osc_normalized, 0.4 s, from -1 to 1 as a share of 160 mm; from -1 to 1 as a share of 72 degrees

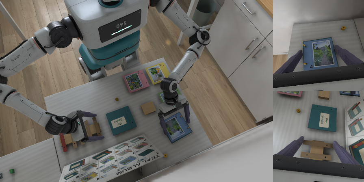R 368 -290 31, 9 54 -84, 98 -17 0, 115. L 585 63 25, 59 -5 -81, -8 -100 0, 128. Base. Camera 681 -284 1024, -34 25 -90, 54 84 3

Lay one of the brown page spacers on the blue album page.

[0.071, 0.309, 0.198, 0.001, -0.001, 0.011, -0.66, -0.168, 0.081, 0.236, 0.006, 0.002, -0.116, -1.00, 0.000, 0.000, 0.000]
